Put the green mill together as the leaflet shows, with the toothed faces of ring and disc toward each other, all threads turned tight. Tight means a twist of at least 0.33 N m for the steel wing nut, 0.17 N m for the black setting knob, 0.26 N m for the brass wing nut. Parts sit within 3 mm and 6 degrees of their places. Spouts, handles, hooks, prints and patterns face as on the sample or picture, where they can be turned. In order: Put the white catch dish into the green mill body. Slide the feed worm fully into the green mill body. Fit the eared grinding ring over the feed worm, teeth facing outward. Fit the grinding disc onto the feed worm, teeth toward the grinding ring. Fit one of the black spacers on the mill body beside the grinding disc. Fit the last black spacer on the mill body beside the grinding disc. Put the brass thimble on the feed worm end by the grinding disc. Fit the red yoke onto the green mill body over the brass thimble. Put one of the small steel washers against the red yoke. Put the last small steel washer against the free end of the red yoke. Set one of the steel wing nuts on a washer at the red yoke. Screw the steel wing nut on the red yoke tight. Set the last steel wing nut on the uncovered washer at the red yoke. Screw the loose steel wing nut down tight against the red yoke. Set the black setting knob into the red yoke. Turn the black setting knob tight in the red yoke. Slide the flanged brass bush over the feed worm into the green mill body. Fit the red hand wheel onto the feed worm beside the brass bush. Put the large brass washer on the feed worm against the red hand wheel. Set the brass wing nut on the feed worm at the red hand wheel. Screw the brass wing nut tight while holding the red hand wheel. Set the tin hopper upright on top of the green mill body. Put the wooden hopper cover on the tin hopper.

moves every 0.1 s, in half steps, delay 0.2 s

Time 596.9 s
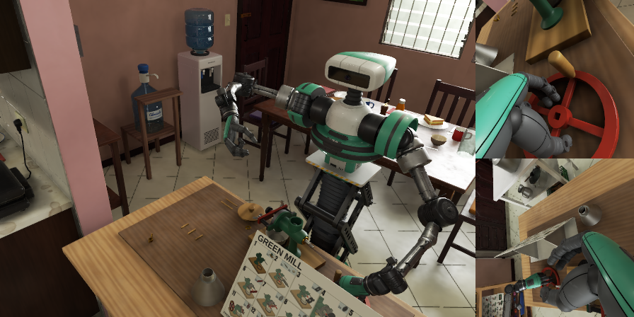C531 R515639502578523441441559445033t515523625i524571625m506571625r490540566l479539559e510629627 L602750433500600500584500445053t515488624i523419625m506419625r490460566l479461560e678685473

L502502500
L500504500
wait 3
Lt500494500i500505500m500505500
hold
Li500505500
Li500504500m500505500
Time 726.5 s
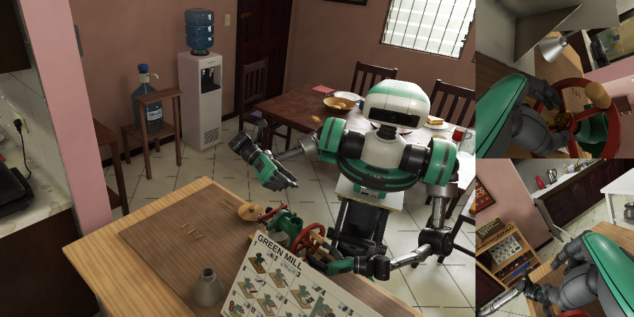C531 R550651467589546492495493400012t515528624i516566625m506543574r490540566l478539559e535689552 L576720463439499579575468558045t515483624i523423626m507424626r490460562l479460556e696726483

hold
Lr500500502
Lr500500502l500500501
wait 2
Rt500499501i499502501m500500501 Ll501501501
Rt500491502i500512502m500501511
Rt500477502i503524502m499513534
Rt500467499i507532499m498544547
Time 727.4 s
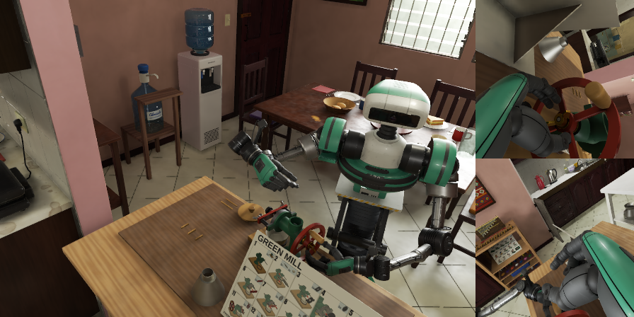C531 R550651467589546492495493400017t515525625i515570626m506543577r490540566l478539559e535689552 L576720463439499579575468558046t515484624i523423625m507423626r490460566l479461560e696726483

Rt501470497i506526497m499557537
Ri506515497m502544516
Ri503506498m502525502
Rt500497499
hold
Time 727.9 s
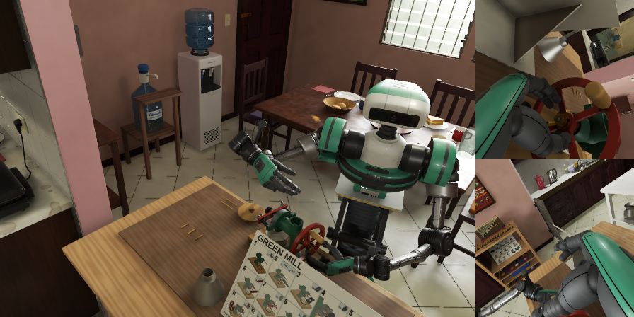C531 R550651467589546492495493400096t516489623i523604625m506601626r490540566l478539559e535689552 L576720463439499579575468558046t515484624i523423625m507423626r490460566l479461560e696726483

hold
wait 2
R508508502498496506500t500510502i500497500m500496500
R514520501497490512500t500516502i500491500m500490500
R522532503497484520500t500516501i500491500m500489500
R528538503495480524500t500511500i500494499m500489500
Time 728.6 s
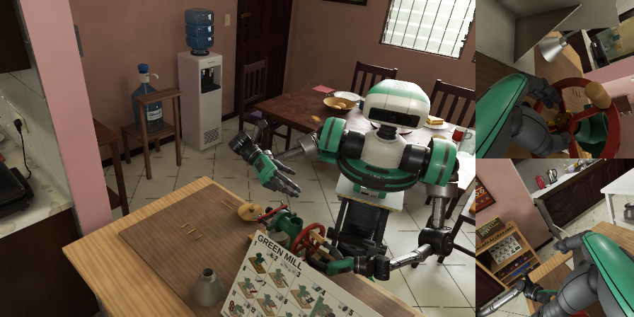C531 R551652468587548493497492400094t515493624i523600626m506604626r490540566l478539559e535689552 L576720463439499579575468558046t515484624i523423625m507423626r490460566l479461560e696726483

R530542503495480526500t499510500i500493499m500488500
R532544504493478528500t499513500i500490500m500488500
R532546504493478528500t500513500i500489500m500488500
R532546504493478528500t500510500i500489500m500488500
R534544504495478528500t500502500i500489500m500489500
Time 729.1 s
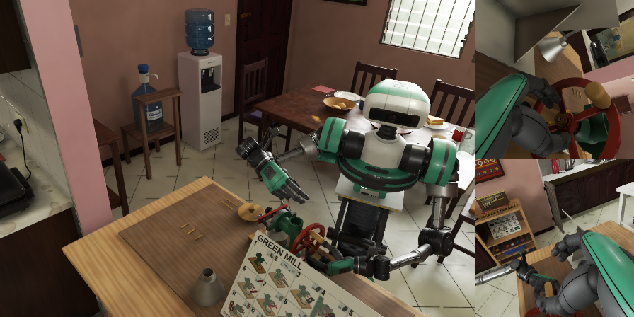C531 R559665469573569506519489402052t515516625i523583626m506582626r490540566l478539559e536691550 L576720463439499579575468558046t515484624i523423625m507423626r490460566l479461560e696726483

R534544504495478528500t500502500i500495500m500494500
R532544504493478528500t500502500i500495500m500496500
R532546504493478528500t500504499i500498499m500498499
R534546506495478528500t500502500i500498500m500499500
R534546506495478528500
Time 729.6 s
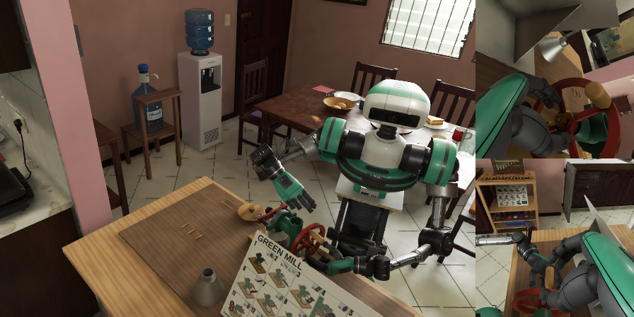C531 R566676470553584513538491408037t515521625i523573626m506572626r490540566l478539559e537693549 L576720463439499579575468558046t515484624i523423625m507423626r490460566l479461560e696726483

R534544504493478526500
R532542504493480524500
R526536505495484522500
R520528503497488516500
R512514501498492508500
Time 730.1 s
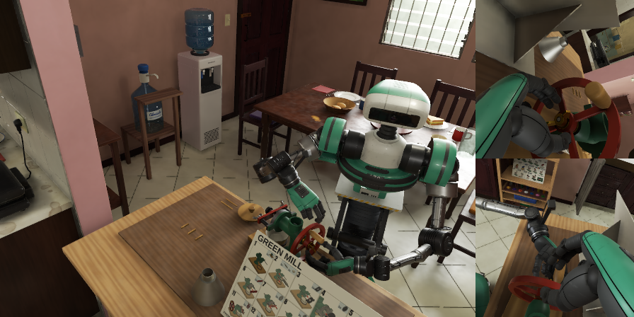C531 R574689472526595516557498418035t515522625i523572626m506571626r490540566l478539559e538695549 L576720463439499579575468558046t515484624i523423625m507423626r490460566l479461560e696726483

R504506502
hold
hold
R506510502498502500500
R510522504498504500500
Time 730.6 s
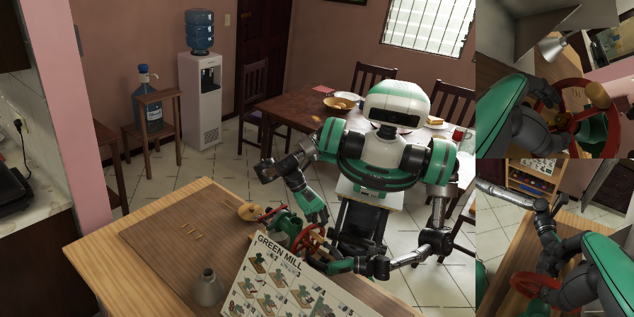C531 R575691472522596516560500420035t515522625i523572626m506571626r490540566l478539559e539695549 L576720463439499579575468558046t515484624i523423625m507423626r490460566l479461560e696726483

R512528505498504500500
R510528506
R506528506
R504524504
R504514502
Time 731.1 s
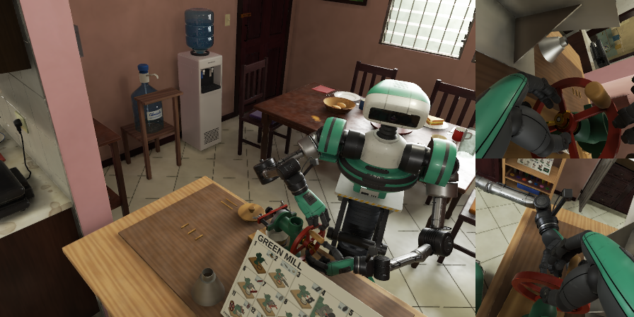C531 R577697473523596515558499419034t515522625i523572626m506571626r490540566l478539559e539699553 L576720463439499579575468558046t515484624i523423625m507423626r490460566l479461560e696726483

hold
hold
R500500502
Rt500503500i500496500m500497500
Rt500506500i500494500m500494500
Ri500494500
